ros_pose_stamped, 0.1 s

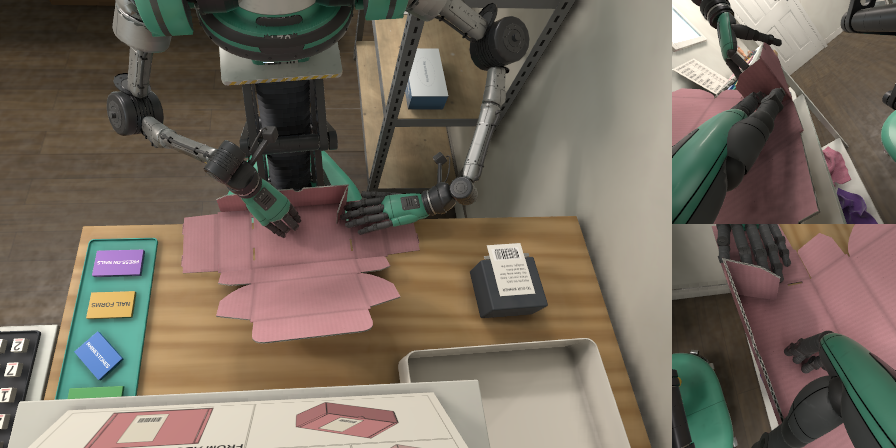R 343 -46 817, -38 2 -92, 70 66 -28, 96, tips 15 -13 123, 21 106 124, 4 105 126, -12 98 123, -28 105 102. L 382 195 754, 0 -36 -93, 4 93 -36, 29, tips 55 -104 74, 27 -143 96, 5 -153 102, -18 -145 98, -40 -123 85. Base. Camera 816 -26 1696, -42 11 -90, 15 99 5
right_pose: {position: {x: 0.3429, y: -0.0460, z: 0.8168}, orientation: {x: -0.408, y: -0.892, z: 0.072, w: 0.181}}
right_gripper: {position: 0.0960}
right_thumb: {thumb_x: 0.0155, thumb_y: -0.0127, thumb_z: 0.1227}
right_index: {index_x: 0.0214, index_y: 0.1060, index_z: 0.1241}
right_middle: {middle_x: 0.0041, middle_y: 0.1049, middle_z: 0.1255}
right_ring: {ring_x: -0.0122, ring_y: 0.0975, ring_z: 0.1232}
right_little: {little_x: -0.0281, little_y: 0.1049, little_z: 0.1019}
left_pose: {position: {x: 0.3822, y: 0.1950, z: 0.7538}, orientation: {x: 0.021, y: 0.983, z: -0.182, w: 0.003}}
left_gripper: {position: 0.0293}
left_thumb: {thumb_x: 0.0554, thumb_y: -0.1038, thumb_z: 0.0741}
left_index: {index_x: 0.0265, index_y: -0.1433, index_z: 0.0963}
left_middle: {middle_x: 0.0045, middle_y: -0.1529, middle_z: 0.1023}
left_ring: {ring_x: -0.0178, ring_y: -0.1446, ring_z: 0.0977}
left_little: {little_x: -0.0402, little_y: -0.1231, little_z: 0.0849}
base: {forward: 0.0000, left: 0.0000, turn_left: 0.000}

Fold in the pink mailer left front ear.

right_pose: {position: {x: 0.3405, y: -0.0474, z: 0.8075}, orientation: {x: -0.408, y: -0.887, z: 0.090, w: 0.195}}
right_thumb: {thumb_x: 0.0153, thumb_y: -0.0123, thumb_z: 0.1230}
right_index: {index_x: 0.0214, index_y: 0.1060, index_z: 0.1243}
right_middle: {middle_x: 0.0019, middle_y: 0.1173, middle_z: 0.1238}
right_ring: {ring_x: -0.0132, ring_y: 0.0965, ring_z: 0.1233}
left_pose: {position: {x: 0.3756, y: 0.1727, z: 0.7496}, orientation: {x: 0.039, y: 0.981, z: -0.188, w: 0.001}}
left_gripper: {position: 0.0299}
left_thumb: {thumb_x: 0.0558, thumb_y: -0.1036, thumb_z: 0.0741}
left_middle: {middle_x: 0.0038, middle_y: -0.1539, middle_z: 0.1015}
left_ring: {ring_x: -0.0184, ring_y: -0.1446, ring_z: 0.0974}
left_little: {little_x: -0.0403, little_y: -0.1231, little_z: 0.0847}
